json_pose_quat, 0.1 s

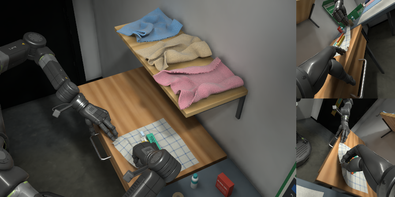R 475 -253 852, 1 21 -98, 3 98 21, 0, tips 17 40 125, 24 52 125, 7 49 126, -10 43 56, -22 42 51. L 426 -3 773, 19 -29 -94, -51 79 -35, 96, tips 16 13 123, 24 -106 124, 6 -106 126, -10 -40 66, -22 -39 60. Base. Camera 207 -861 1771, 32 66 -68, 89 -45 -1
{"right": {"position": [0.475, -0.253, 0.852], "rotation": [0.003, 0.015, 0.994, 0.107], "gripper": 0.000, "thumb": [0.017, 0.040, 0.125], "index": [0.024, 0.052, 0.125], "middle": [0.007, 0.049, 0.126], "ring": [-0.010, 0.043, 0.056], "little": [-0.022, 0.042, 0.051]}, "left": {"position": [0.426, -0.003, 0.773], "rotation": [0.049, -0.280, 0.944, -0.169], "gripper": 0.096, "thumb": [0.016, 0.013, 0.123], "index": [0.024, -0.106, 0.124], "middle": [0.006, -0.106, 0.126], "ring": [-0.010, -0.040, 0.066], "little": [-0.022, -0.039, 0.060]}, "base": [0.000, 0.000, 0.000]}

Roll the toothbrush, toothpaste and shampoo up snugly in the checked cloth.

{"right": {"position": [0.461, -0.253, 0.839], "rotation": [0.001, 0.015, 0.996, 0.084], "thumb": [0.018, 0.063, 0.115], "index": [0.022, 0.044, 0.122], "middle": [0.005, 0.036, 0.119], "ring": [-0.011, 0.043, 0.056], "little": [-0.021, 0.041, 0.052]}, "left": {"position": [0.426, -0.002, 0.770], "rotation": [0.046, -0.282, 0.944, -0.164], "middle": [0.006, -0.100, 0.127], "ring": [-0.010, -0.041, 0.066], "little": [-0.021, -0.039, 0.060]}}
